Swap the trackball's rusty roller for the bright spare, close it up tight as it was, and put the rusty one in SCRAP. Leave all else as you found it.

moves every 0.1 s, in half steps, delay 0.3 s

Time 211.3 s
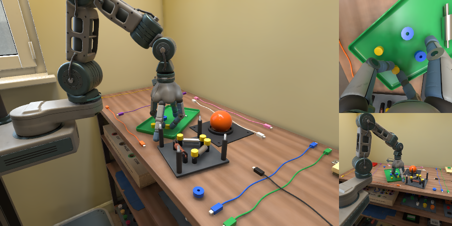C522 R492582418500600500595500468013t500484657i597500656m500516657r391500650e435473425

Rt500503498m500494497
Rt500501500m500499500
Rt500498500m500502500
Rt500496500m500504500
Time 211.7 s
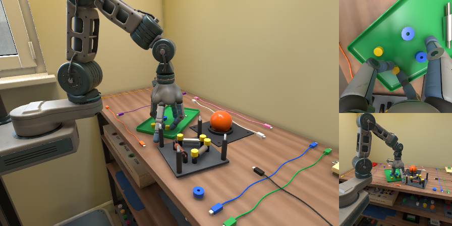C522 R492582418500600500595500468014t500484657i597500656m500516657r391500650e436473424

Rt500496500m500504500
Rt500497500i502500499m500503500r499500499
Rt500498500i514500492m500502500r492500494
Ri515500491m500502500r493500495
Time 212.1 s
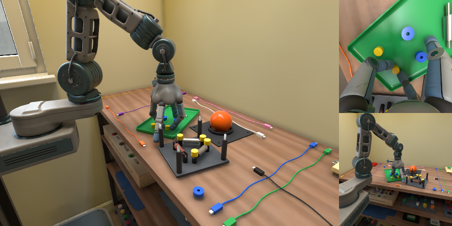C522 R492582418500600500595500468020t500480657i597500656m500519657r391500650e436473424

R500494500t500499500i515500491r494500495
R500484500i513500491r494500495
R500474500i512500491r494500495
R498466500i509500493r494500495
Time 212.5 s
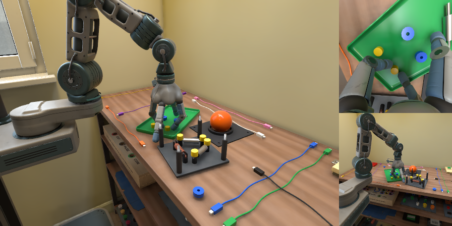C522 R492582418500600500595500468025t500478657i609500649m500522657r385500646e436473424

R500456500r495500495
R500444500
R500444500
R500458500i501500499
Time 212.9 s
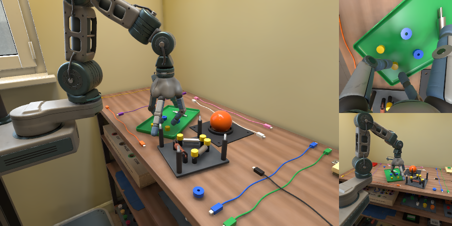C522 R492576418500600500595500468026t500477657i622500640m500523657r379500641e432472425

R500476500
hold
R500498500
hold
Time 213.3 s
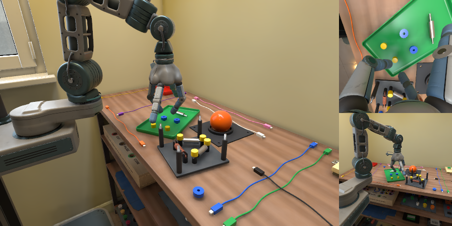C522 R492566418500600500595500468026t500477657i624500639m500523657r376500638e427472426

hold
Rt500496502i499500501m500504502r501500501
Rt500479506i492500507m500521506r508500507
Rt500455506i481500513m500546506r519500513
Rt500445500i474500516m500560500r526500516
Rt500452494i477500513m500551495r523500513
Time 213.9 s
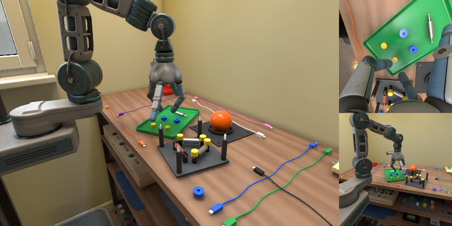C522 R492566418500600500595500468028t500476658i624500638m500523657r376500638e426471426

Ri486500507m500530493r514500507
hold
hold
hold
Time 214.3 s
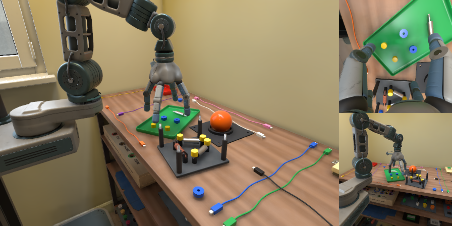C522 R492566418500600500595500468144t500418661i600500655m500581662r400500655e426471426

R501490496t500512500i488500500m500489500r512500500
R502478489m500488500
R505470481500502500500t500510499i489500499m500489499r511500499
R507470470t500510499i489500499m500489499r511500499
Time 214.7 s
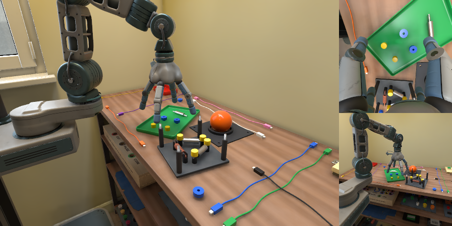C522 R492566418500600500595500468160t500406658i594500657m500593657r406500657e426471426

R509474464500502500500t500511500i488500500m500488500r512500500
R509476460500502500500t500512500i487500500m500487500r512500500
R508480458500502500500t500512500i487500500m500487500r513500500
R508482458500502500500t500511500i488500500m500488500r512500500
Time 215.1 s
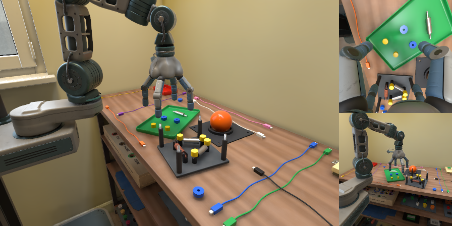C522 R493560414500600500595500467138t500421658i579500657m500579657r421500657e426471424

R510486455500504500500t500512500i488500500m500488500r512500500
R510488455t500512500i488500500m500488500r512500500
R508490456498502500500t500512500i488500500m500488500r512500500
R510492455498502500500t500512500i488500500m500488500r512500500
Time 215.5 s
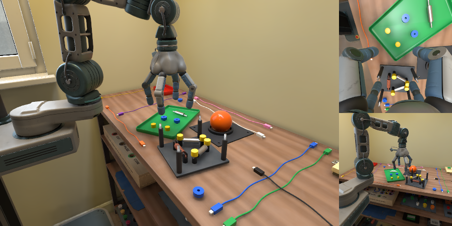C522 R495556405500600500594500466107t500437658i564500657m500563657r436500657e427471421

R510494455500504500500t500512500i488500500m500488500r512500500
R510498453t500513500i488500500m500488500r512500500
R510502453500502500500t500513500i488500500m500488500r512500500
R510504455500502500500t500513500i488500500m500488500r512500500
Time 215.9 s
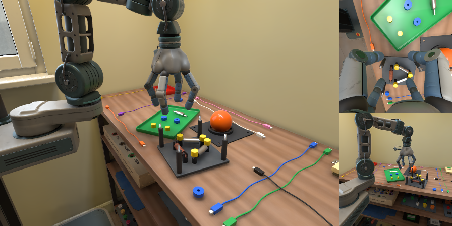C522 R497553396500600500593500464078t500452658i550500657m500549658r450500658e430472417

R510508457t500506500i488500500m500489500r512500500
R508514456500504500500t500504500i495500500m500495500r505500500
R509520460i498500500r502500500
R507526464498502498500t500505498i496500498m500495498r505500498
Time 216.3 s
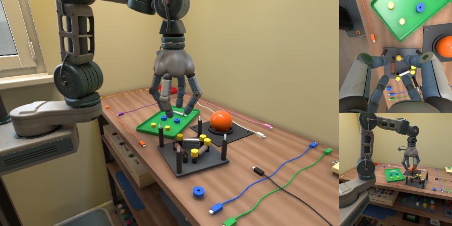C522 R499554386500600500593501462047t500469658i535500658m500535658r465500658e434472412

R507534472t500501500i499500500m500499500r501500500
R505540481500502500500i498500500m500498500r502500500
R502544487500502500500
R501544494t500499500
